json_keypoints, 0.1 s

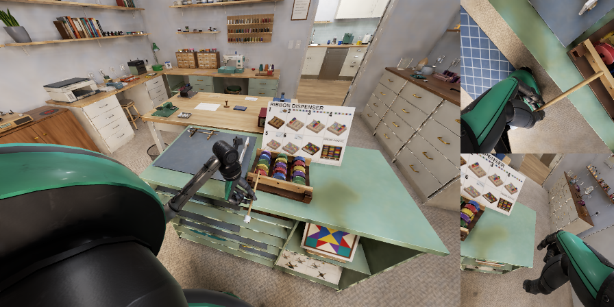R 521 -244 387, -1 1 -100, 100 1 -1, 46, tips 15 5 124, 15 89 126, 7 44 74, -10 40 66, -22 39 60. L 399 179 121, 24 -73 -64, 19 -61 77, 4, tips 15 -37 125, 24 -55 126, 6 -56 126, -10 -41 60, -21 -40 55. Base. Head 36 38. Camera 108 43 595, 61 47 -64, 59 -81 -3
{"right": {"points": [521.8, -244.4, 507.0, 487.3, -244.0, 387.4, 553.7, -243.1, 386.7], "thumb": [15.1, 4.8, 124.2], "index": [14.6, 88.8, 125.6], "middle": [6.6, 43.7, 74.2], "ring": [-9.9, 40.0, 65.6], "little": [-21.6, 38.8, 59.8]}, "left": {"points": [370.4, 267.1, 197.6, 401.0, 172.2, 129.8, 396.4, 186.7, 111.5], "thumb": [15.0, -37.0, 124.7], "index": [23.9, -55.0, 126.1], "middle": [6.1, -56.4, 125.6], "ring": [-9.6, -40.7, 60.4], "little": [-21.4, -40.1, 54.9]}, "base": [0.0, 0.0, 0.000], "head": [0.631, 0.668]}

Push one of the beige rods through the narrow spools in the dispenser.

{"right": {"points": [519.8, -237.3, 509.7, 485.1, -237.6, 390.0, 552.2, -236.6, 389.3], "index": [14.6, 89.4, 125.6], "middle": [6.6, 43.8, 73.6], "little": [-21.4, 38.9, 59.9]}, "left": {"points": [369.3, 272.4, 196.7, 399.6, 178.3, 127.9, 395.7, 190.5, 112.5], "thumb": [16.0, -42.8, 123.0], "index": [23.0, -50.9, 124.8], "middle": [5.9, -54.3, 124.9], "ring": [-9.7, -40.8, 60.1], "little": [-20.7, -40.3, 55.5]}, "base": [1.0, -3.3, 0.006], "head": [0.630, 0.669]}
